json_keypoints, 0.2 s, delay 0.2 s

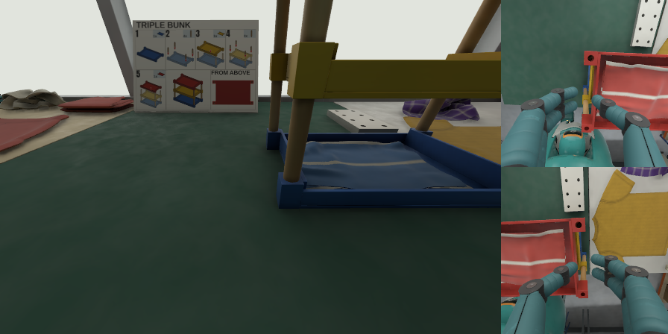R 440 -337 330, 0 1 -100, 2 -100 -1, 19, tips 0 -19 145, 12 17 146, -12 18 147. L 437 -35 327, 1 0 -100, 0 -100 0, 20, tips 0 19 146, 12 -18 146, -12 -18 147. Base. Head 0 32. Camera 187 0 145, 85 0 -53, 0 -100 0
{"right": {"points": [439.6, -337.8, 449.6, 439.7, -317.0, 329.8, 440.4, -356.4, 329.4], "thumb": [0.0, -18.7, 145.3], "index": [11.5, 17.4, 146.0], "middle": [-11.5, 18.1, 146.7]}, "left": {"points": [436.4, -34.6, 447.2, 437.1, -55.2, 327.3, 437.2, -15.2, 327.1], "thumb": [0.0, 19.4, 145.7], "index": [11.5, -17.8, 146.4], "middle": [-11.5, -17.7, 146.6]}, "base": [0.0, 0.0, 0.000], "head": [0.001, 0.558]}

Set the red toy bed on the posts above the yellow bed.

{"right": {"points": [439.8, -364.2, 452.8, 447.1, -322.3, 332.8, 433.6, -405.8, 332.7], "thumb": [0.0, -44.6, 145.4], "index": [11.5, 43.6, 146.5], "middle": [-11.5, 43.0, 146.7]}, "left": {"points": [434.9, -7.2, 450.0, 442.3, -48.8, 330.2, 428.1, 33.6, 329.9], "thumb": [0.0, 44.3, 145.8], "index": [11.5, -42.6, 146.5], "middle": [-11.5, -42.6, 146.7]}, "base": [0.0, 0.1, 0.000]}
